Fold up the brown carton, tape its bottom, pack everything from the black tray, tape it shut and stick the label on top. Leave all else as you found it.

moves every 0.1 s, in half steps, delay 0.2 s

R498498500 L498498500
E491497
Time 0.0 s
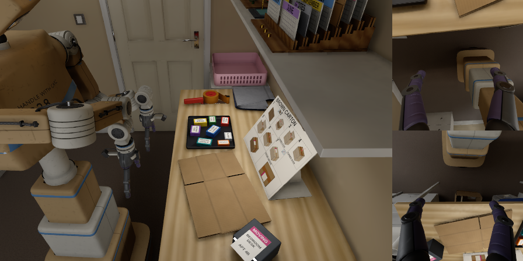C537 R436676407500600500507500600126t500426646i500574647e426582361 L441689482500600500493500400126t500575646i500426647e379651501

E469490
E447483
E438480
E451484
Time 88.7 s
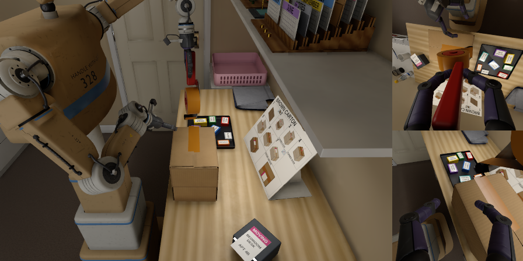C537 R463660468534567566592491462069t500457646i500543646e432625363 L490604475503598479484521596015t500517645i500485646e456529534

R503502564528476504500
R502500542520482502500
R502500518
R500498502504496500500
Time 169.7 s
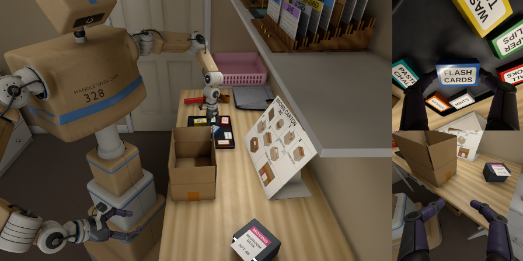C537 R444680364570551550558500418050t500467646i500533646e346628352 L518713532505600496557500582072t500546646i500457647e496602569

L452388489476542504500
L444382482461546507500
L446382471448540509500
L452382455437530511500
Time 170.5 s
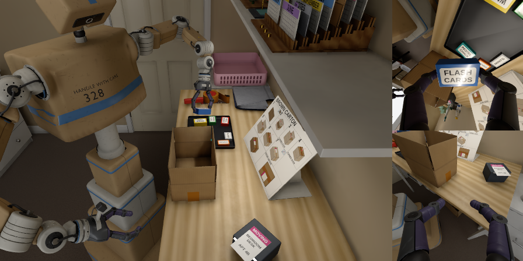C537 R444680364570550550558500418050t500467646i500533646e347628352 L501669518488583445584538539072t500546646i500457647e472589592

L471450377458514509500
L473466368471514503500
L473486366486514497500
L475506364500516493500
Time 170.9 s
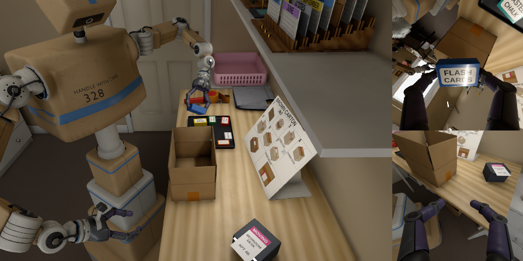C537 R444680364570551550558500418050t500467646i500533646e347628352 L495656493476559423583554515072t500546646i500457647e481591587

L479528367516520484500e609512372
L484546380534522475500
L489562399548522467500
L492572418556520462500
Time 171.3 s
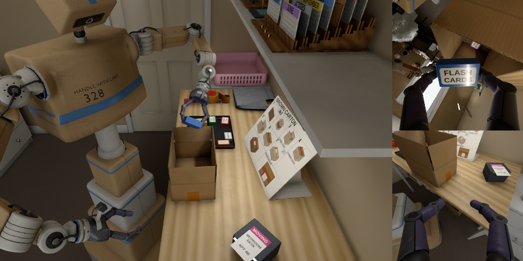C537 R444680364570551550558500418050t500467646i500533646e346628352 L491660466470564430588547505072t500546646i500457647e502593562

L495576440559518459500
L498578458563518457500e501480279
L501584473556514462500e473498301
L504598481545510467500e455526335
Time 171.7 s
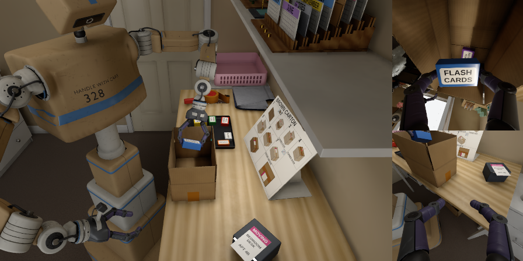C537 R444680363570551550558500418050t500467646i500533646e346628352 L490677451482592465598521504072t500546646i500457647e510590520

L501610487529508478500e452554380
L499618496514504488500
L499600498504500495500
L498582501
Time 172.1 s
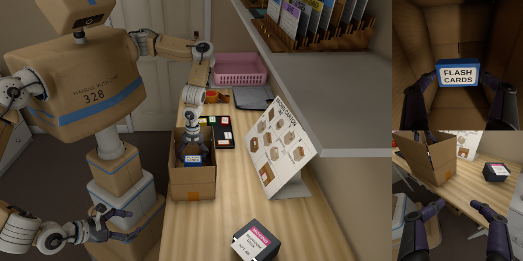C537 R444680363570551550558500418050t500467646i500533646e346628352 L491698447499600493600501499072t500546646i500457647e501599495

L498552501
L498528501
L499510503
L499502503
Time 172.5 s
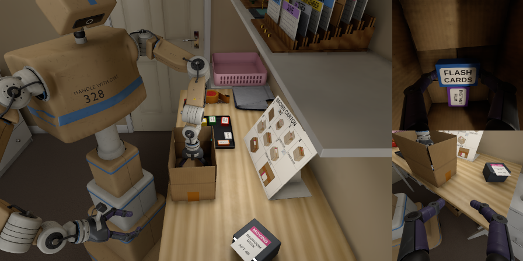C537 R444680363570550550558500418050t500467646i500533646e346628352 L491714447500600495600500500072t500546646i500457647e498609492

hold
L499498503
hold
hold
hold
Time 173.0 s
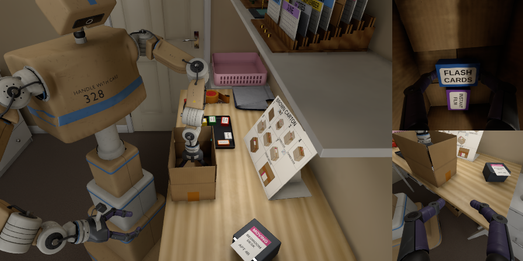C537 R444680363570550550558500418050t500467646i500533646e346628352 L491715447500600494600500500072t500546646i500457647e498609492

L499496506
hold
L501498504
hold
hold
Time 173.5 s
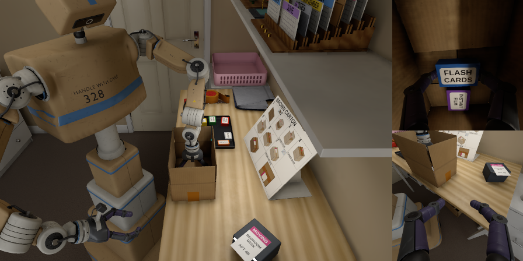C537 R444680363570550550558500418050t500467646i500533646e346628352 L491715447500600494600500500072t500546646i500457647e498609492

Lt500489499i500517498
Lt500496500i500506500
Lt500501500i500499500
Lt500503500i500497500
Lt500505500i500495500
Lt500510500i500489500
Lt500507500i500491500
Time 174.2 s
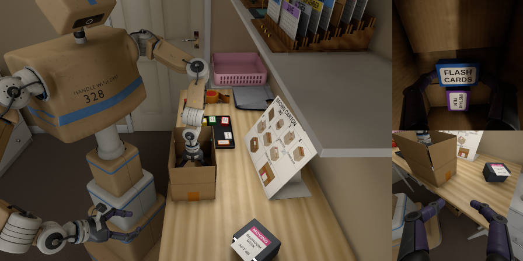C537 R444680363570550550558500418050t500467646i500533646e346628352 L491715447500600494600500500079t500549646i500453647e498609492

Lt500503500
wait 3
L499496503
L499492503
L499476503
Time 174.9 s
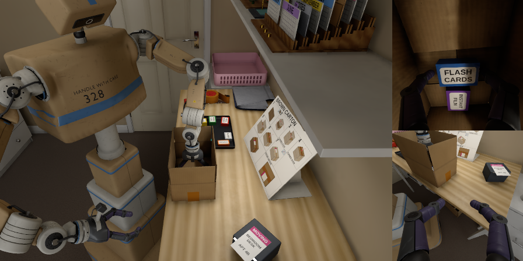C537 R444680363570550550558500418050t500467646i500533646e346628352 L491715447500600494600500500094t500555646i500445647e498609492

L499456506
L499420506
L498388508498504501500e524422517
L498376518497514502500
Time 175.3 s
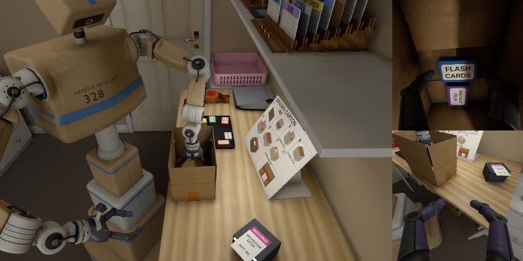C537 R444680363570550550558500418050t500467646i500533646e346628352 L491708448500600494600500500094t500555646i500445647e501603495

L500376529492526503500
L506386547485540503500
L516394566482548502500
L530404583482546502500
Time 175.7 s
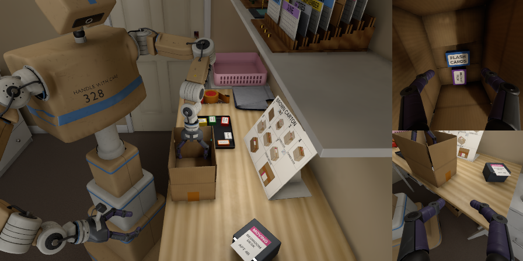C537 R444680363570550550558500418050t500467646i500533646e346628352 L491683451499599489599500486094t500555646i500445647e507585508

L544412596485538503500
L552436608488524503500e489474650
L554466614493510500500e477492637
L550506616499500498500e474512610
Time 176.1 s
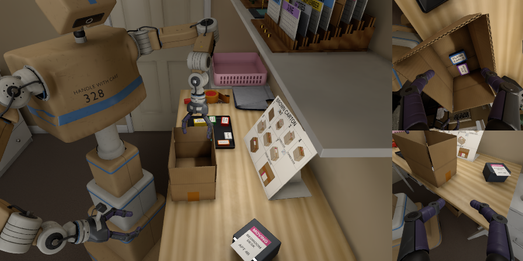C537 R444680364570550550558500418050t500467646i500533646e346628352 L498664468493597477591497459094t500555646i500445647e508576538

L536544606509490496500
L519578591522482493500
L503602578532478490500
L489612558544478489500
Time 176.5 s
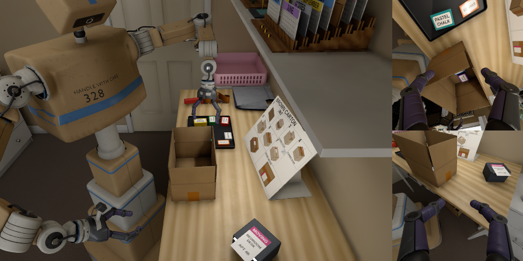C537 R444680364570550550558500418050t500467646i500533646e346628352 L508668491496598479592495461094t500555646i500445647e504580556

L482610544551478489500
L481584525543482492500e522558383
L483556514532488493500
L488524508
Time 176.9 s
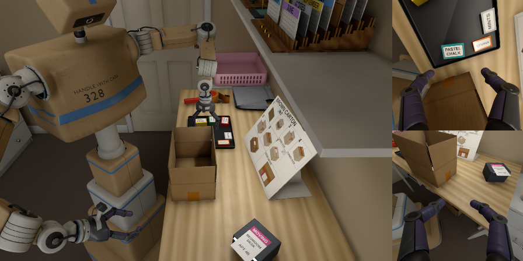C537 R444680363570551550558500418050t500467646i500533646e346628352 L506692504503599510597500475094t500555646i500445647e510591537

L493508505505498497500
hold
hold
hold
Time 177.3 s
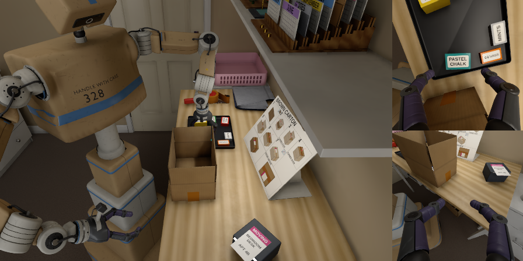C537 R444680364570551550558500418050t500467646i500533646e346628352 L504697505505598520598500479094t500555646i500445647e510594531

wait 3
L500498500
hold
L498498501
hold
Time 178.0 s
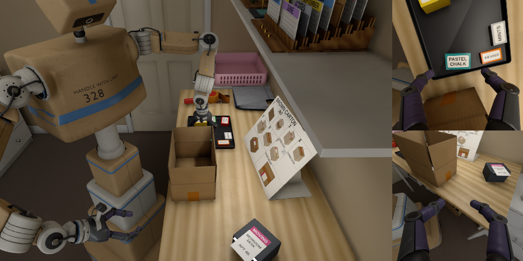C537 R444680363570550550558500418050t500467646i500533646e346628352 L505697505505598520598500479094t500555646i500445647e510594531

L499502503t500496500i500502500
L499510503t500492500i500507500
L499524503t500497500i500501500
L501536502t500495500i500506500
L502546503t500503500i500499500
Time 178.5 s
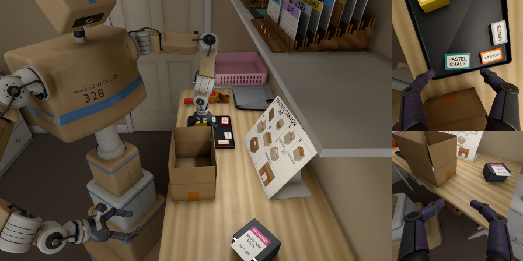C537 R444680363570550550558500418050t500467646i500533646e346628352 L505698505505598520598500479085t500550646i500448647e510596530

L501548504
L499546503
L498540501
L498534501
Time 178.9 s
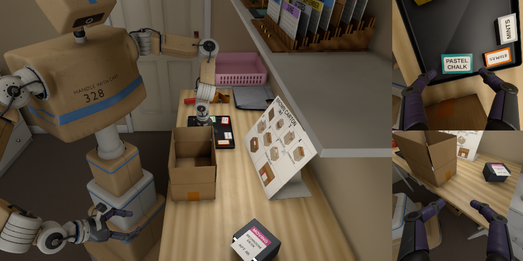C537 R444680363570551550558500418050t500467646i500533646e346628352 L505710505504598520598500479088t500552646i500448647e509603528

L499522503
L499510503
L498502501
hold
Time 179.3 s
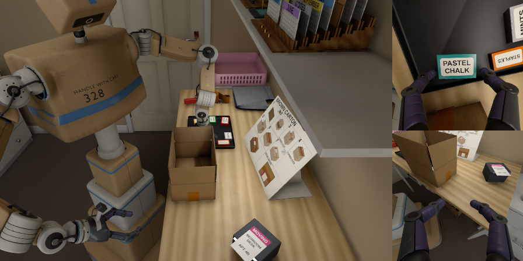C537 R444680363570551550558500418050t500467646i500533646e346628352 L505715505505598520598500479088t500553646i500448647e508606527

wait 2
Lt500494500i500504500
hold
Li500504500
Li500504500
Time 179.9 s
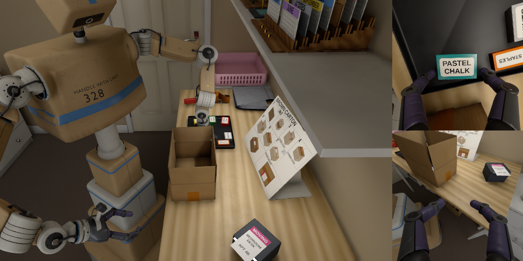C537 R444680363570550550558500418050t500467646i500533646e346628352 L505715505505598520598500479083t500549646i500450647e508607527

Li500504500
Lt500504500i500504500
Li500504500
Lt500497500i500505500
Lt500489500i500512499
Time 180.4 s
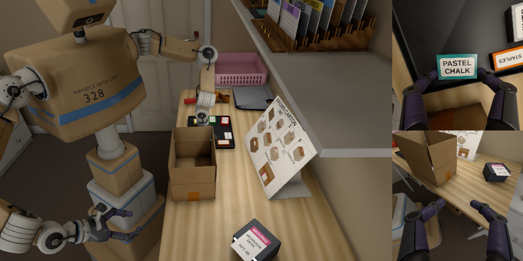C537 R444680363570550550558500418050t500467646i500533646e346628352 L505715505505598520598500479078t500550646i500455647e508607527

Lt500483499i500520497
Li500521497
Lt500485499i500522497
hold
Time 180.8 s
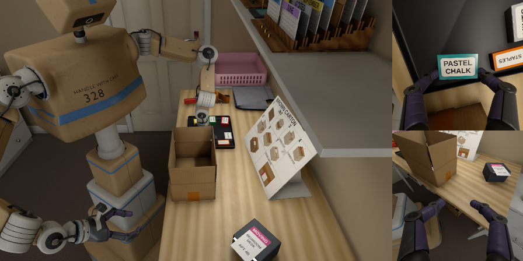C537 R444680363570550550558500418050t500467646i500533646e346628352 L505715505505598520598500479073t500546646i500457647e508607527

hold
L499488503
L499476503
L498448501494504502500
L498414501482506502500
L497386502469506504500
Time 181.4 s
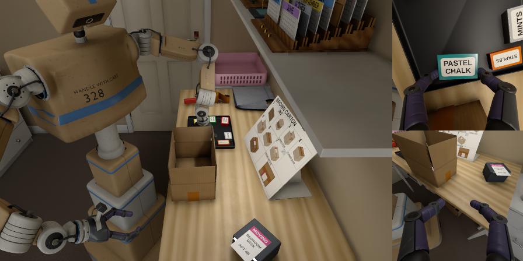C537 R444680363570550550558500418050t500467646i500533646e346628352 L505710505505598518597499478073t500546646i500457647e509603529

L493374500457502512500
L487372492455492519500
L483372478458482527500
L476378461467476533500
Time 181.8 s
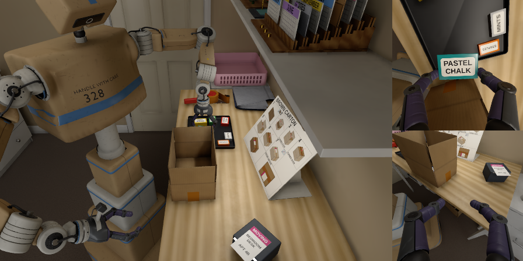C537 R444680364570550550558500418050t500467646i500533646e346628352 L504686503498600491597500478073t500546646i500457647e505589556

L469390441476472536500
L465410420486472536500
L461432401498474536500e533468431
L461462386510478529500
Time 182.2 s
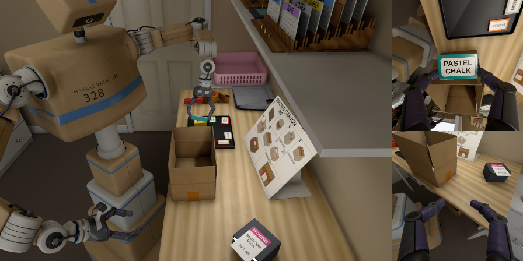C537 R444680364570551550558500418050t500467646i500533646e347628352 L498663491480593471598520495073t500546646i500457647e501584563

L462494381522484519500
L468528386532494505500
L477560399539504490500
L486588427544512475500
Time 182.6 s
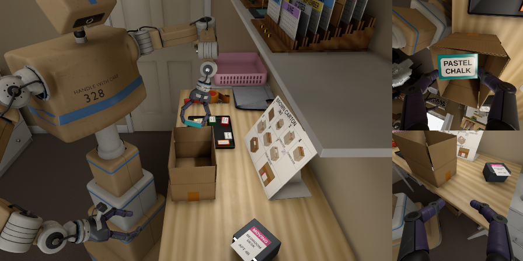C537 R444680363570551550558500418050t500467646i500533646e346628352 L490661467470594482594532510073t500546646i500457647e510579532

L497608456543520463500
L504618485534522462500
L508622504525518469500e444566397
L509624516514512478500e455576431
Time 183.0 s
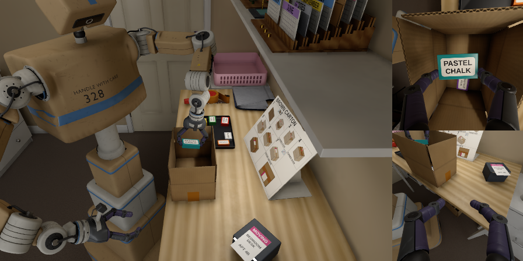C537 R444680363570550550558500418050t500467646i500533646e346628352 L490683457489599514599510506073t500546646i500457647e502587494

L505620518
L502596518499504496500
L503572515
L501544509
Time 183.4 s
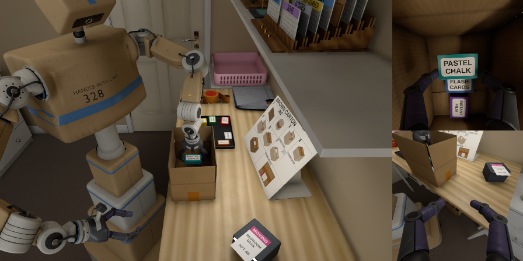C537 R444680363570551550558500418050t500467646i500533646e346628352 L491707459499598521600501500073t500546646i500457647e494602485

L499524506
L499512506
hold
hold
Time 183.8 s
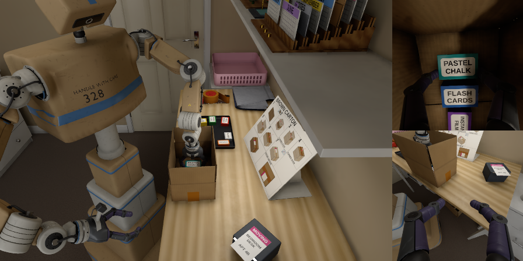C537 R444680363570550550558500418050t500467646i500533646e346628352 L491714460500598520600500500073t500546646i500457647e493607484

hold
hold
L501496504
hold
L501496504
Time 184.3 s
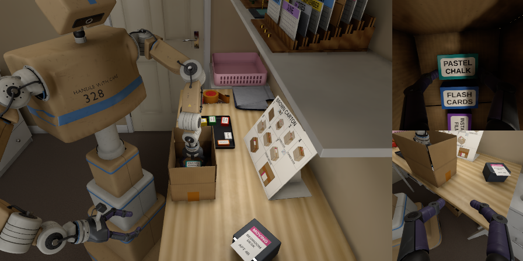C537 R444680363570550550558500418050t500467646i500533646e346628352 L491714460500598520600500500073t500546646i500457647e493607485

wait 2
Lt500489499i500517498
Lt500496500i500506500
Lt500501500i500499500
Lt500503500i500497500
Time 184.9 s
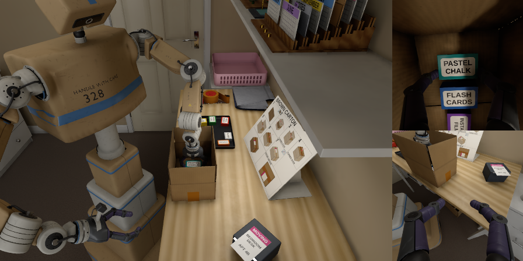C537 R444680363570550550558500418050t500467646i500533646e346628352 L491714460500598520600500500074t500547646i500456647e493607485

Lt500505500i500495500
Lt500508500i500491500
Lt500504500i500493500
hold
hold
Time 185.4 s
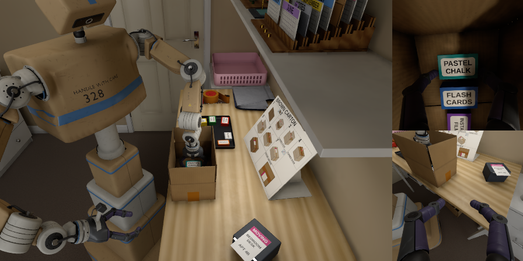C537 R444680363570550550558500418050t500467646i500533646e346628352 L491714460500598520600500500088t500554646i500449647e493607485

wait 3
L499494503
L498480501
L499458498
L499422496
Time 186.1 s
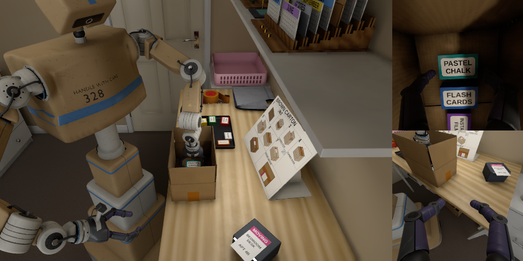C537 R444680363570550550558500418050t500467646i500533646e346628352 L491714460500598520600500500090t500553646i500447647e494606485

L499392491498498501500
L499374488491496508500
L498372487481494518500e541412557
L500380490466488528500
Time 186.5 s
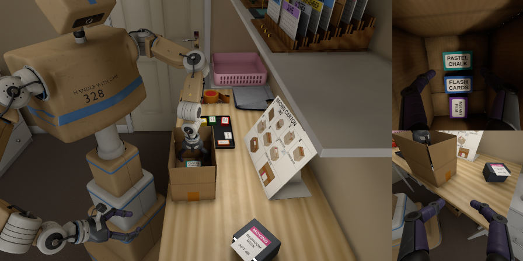C537 R444680363570550550558500418050t500467646i500533646e346628352 L491696458499598518600500500090t500553646i500447647e499593489

L500384493454482539500
L502394506450476544500
L501402523450470547500
L500420546457462547500
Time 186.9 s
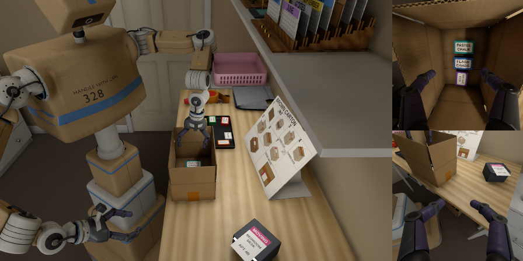C537 R444680363570550550558500418050t500467646i500533646e346628352 L491672455478597491597522507090t500554646i500447647e509582516

L499434569462454548500
L497458594474446547500
L498480613484442545500
L497504626497440541500
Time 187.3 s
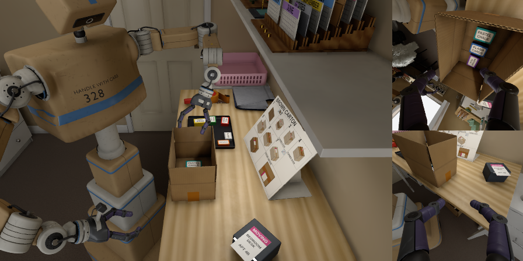C537 R444680363570550550558500418050t500467646i500533646e346628352 L490656464459579455581554523090t500554646i500447647e506587554

L496524632506440537500
L496544629516442530500
L495556620524448525500
L495570617532452522500
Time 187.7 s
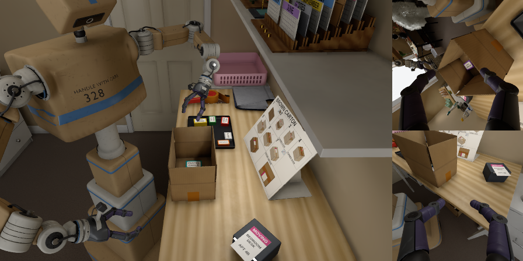C537 R444680364570550550558500418050t500467646i500533646e346628352 L490658490463568437547572551090t500554646i500447647e486591582

L496576612536454517500
L499582608541458511500e465504519
L499584605548462506500
L502584603553466500500
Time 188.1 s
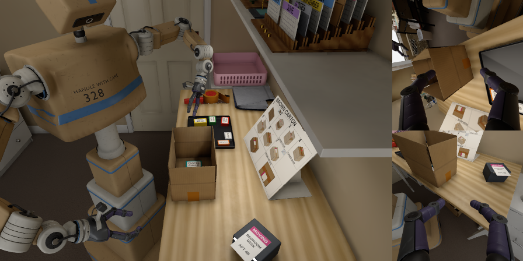C537 R444680364570551550558500418050t500467646i500533646e347628352 L490674514474578442514562577090t500554646i500447647e475590591

L505578603558472492500
L511560604559480484500
L514542602559488479500
L513520579546494478500
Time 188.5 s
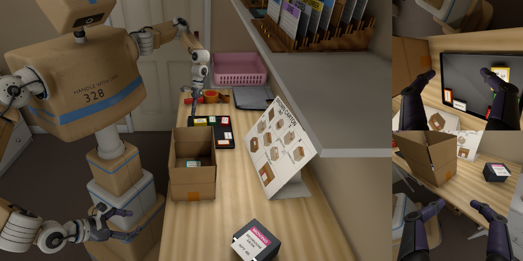C537 R444680364570551550558500418050t500467646i500533646e347628352 L492692537486595471494528596090t500554646i500447647e475590591

L509506552532500483500
L504498527518502490500
hold
L500498500502500499500
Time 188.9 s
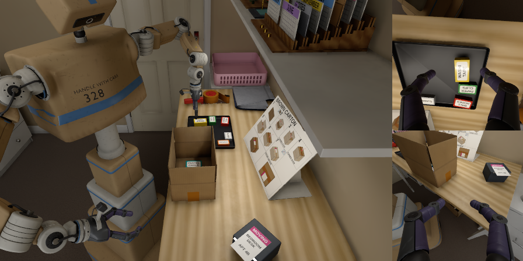C537 R444680364570551550558500418050t500467646i500533646e347628352 L494696553499600499492501600090t500554646i500447647e476590590

hold
Lt500492500i500505500
L497500499t500486500i500511500
L498506501i500511500
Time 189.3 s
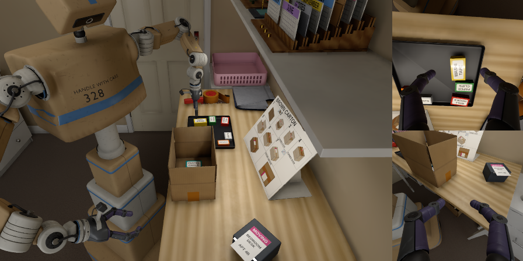C537 R444680364570551550558500418050t500467646i500533646e347628352 L495696553500600500492500600090t500553646i500447647e476591590

L498512501i500510500
L498516501i500505500
L497520502t500507500i500504500
L499520503t500495499i500516498
